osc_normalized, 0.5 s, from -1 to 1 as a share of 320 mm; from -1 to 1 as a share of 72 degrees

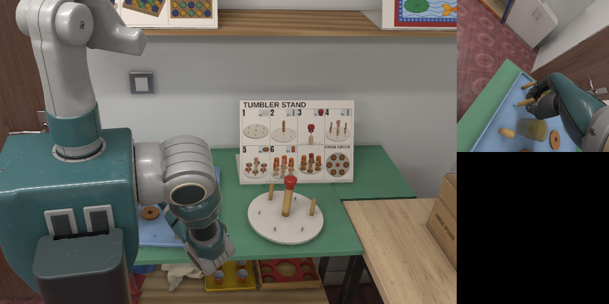R 447 38 997, 11 -3 -99, 18 98 -1, 6, tips 15 35 124, 24 56 126, 6 56 125, -10 40 61, -21 40 55. Base. Camera -535 -111 1867, 81 -18 -56, -19 -98 4

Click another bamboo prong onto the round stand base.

[0.000, -0.002, 0.011, 0.001, 0.001, -0.007, 1.00, 0.000, 0.002, -0.003, 0.001, -0.003, 0.000, 0.000, 0.000, 0.000, 0.001, 0.002, -0.012, -0.001, 0.004, -0.008, 0.000, 0.000, 0.000]
